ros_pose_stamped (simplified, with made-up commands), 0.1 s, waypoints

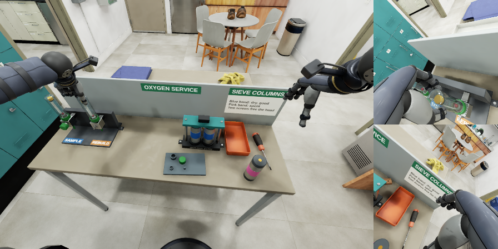R 504 -289 1202, 0 0 -100, 100 0 0, 96, tips 15 -12 123, 21 106 124, 4 106 125, -13 107 122, -28 104 102. L 610 486 1102, 0 0 -100, -66 -75 0, 28, tips 16 -24 124, 24 -68 125, 6 -68 125, -10 -40 60, -21 -40 54. Base. Camera 129 7 1516, 67 5 -74, 8 -100 0
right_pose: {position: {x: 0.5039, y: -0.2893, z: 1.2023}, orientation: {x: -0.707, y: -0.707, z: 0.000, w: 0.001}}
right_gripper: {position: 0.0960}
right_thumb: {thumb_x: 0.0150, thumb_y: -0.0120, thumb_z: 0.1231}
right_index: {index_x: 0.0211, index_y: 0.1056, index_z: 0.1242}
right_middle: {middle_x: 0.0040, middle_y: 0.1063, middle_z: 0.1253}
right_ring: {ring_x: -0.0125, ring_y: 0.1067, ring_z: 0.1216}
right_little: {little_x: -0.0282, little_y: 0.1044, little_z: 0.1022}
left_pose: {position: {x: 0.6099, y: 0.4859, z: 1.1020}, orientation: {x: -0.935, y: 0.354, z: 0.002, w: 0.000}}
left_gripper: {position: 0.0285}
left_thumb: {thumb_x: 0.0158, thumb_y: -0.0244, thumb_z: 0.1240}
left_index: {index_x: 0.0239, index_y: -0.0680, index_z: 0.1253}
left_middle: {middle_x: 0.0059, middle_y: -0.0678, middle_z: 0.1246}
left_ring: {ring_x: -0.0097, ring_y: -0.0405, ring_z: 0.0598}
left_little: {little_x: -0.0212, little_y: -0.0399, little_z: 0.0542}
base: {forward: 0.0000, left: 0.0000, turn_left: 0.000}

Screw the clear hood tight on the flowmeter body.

right_pose: {position: {x: 0.5043, y: -0.2893, z: 1.2026}, orientation: {x: -0.707, y: -0.707, z: 0.000, w: 0.000}}
left_pose: {position: {x: 0.6097, y: 0.4864, z: 1.1017}, orientation: {x: -0.691, y: 0.723, z: 0.001, w: -0.003}}
left_gripper: {position: 0.0133}
left_thumb: {thumb_x: 0.0165, thumb_y: -0.0446, thumb_z: 0.1182}
left_index: {index_x: 0.0223, index_y: -0.0563, index_z: 0.1225}
left_middle: {middle_x: 0.0059, middle_y: -0.0586, middle_z: 0.1217}
left_ring: {ring_x: -0.0097, ring_y: -0.0415, ring_z: 0.0568}
left_little: {little_x: -0.0212, little_y: -0.0408, little_z: 0.0522}
base: {forward: -0.0002, left: 0.0000, turn_left: 0.000}
